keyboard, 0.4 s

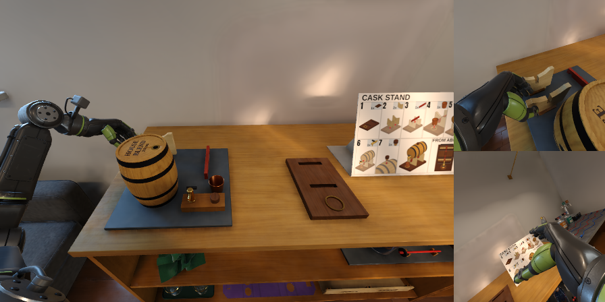R 556 144 5, -32 16 93, 83 -42 36, 96, tips 15 -12 123, 21 106 124, 4 106 125, -13 107 122, -28 104 102. L -325 355 481, 52 85 -4, -6 -1 -100, 31, tips 15 -24 124, 21 -70 125, 4 -70 125, -12 -71 122, -27 -72 109. Base. Head 18 38. Camera 487, 0 62 78, 100 0 0

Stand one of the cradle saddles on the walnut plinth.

L> d20 f31 s2 x12 thumb 0 -4 0 index 0 7 0 middle 0 7 0 ring 0 7 0 little 0 8 0
